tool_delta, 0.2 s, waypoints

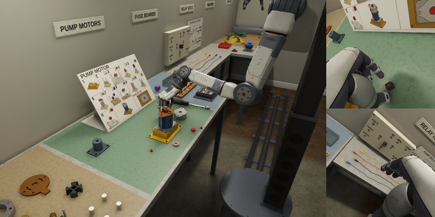R 593 114 1600, 0 100 0, -86 0 51, 96, tips 15 -12 123, 21 106 124, 4 106 125, -13 107 122, -28 104 102. L 12 571 1041, -3 100 -1, 94 3 34, 14, tips 15 -26 125, 15 -67 125, 6 -44 74, -10 -40 66, -21 -39 59. Camera 608, 0 48 88, 100 0 0

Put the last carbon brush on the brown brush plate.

R500500500500500502500 L500500517499500500501t500500500i500500500m500500500r500500500l499500500
